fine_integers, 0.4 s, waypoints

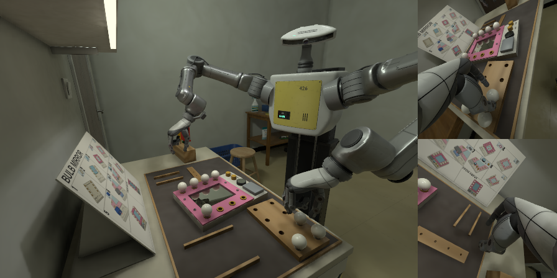R 592 -302 120, 0 0 -100, 97 -24 0, 25, tips 14 22 134, 16 79 135, 7 47 80, -11 43 71. L 531 250 65, 0 0 -100, -52 85 0, 24, tips 14 -22 134, 17 -79 135, 7 -47 80, -11 -44 71. Base. Camera 1000 444 426, -59 -75 -29, -77 63 -5
59162,-30213,12050,24721,19350,28,2520,1385,2168,13385,1617,7935,13523,702,4681,7983,-1070,4345,7110,53072,25002,6451,8495,-30205,-16,2441,1390,-2237,13445,1658,-7869,13541,704,-4726,8041,-1065,-4371,7112,0,0,0

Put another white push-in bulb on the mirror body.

59203,-30165,12042,24723,19354,26,2537,1385,2109,13409,1611,7938,13520,698,4681,7940,-1070,4340,7094,53152,25085,4848,8485,-30222,24,2435,1430,-2228,13452,1654,-7874,13539,702,-4726,8050,-1067,-4370,7121,3,4,0
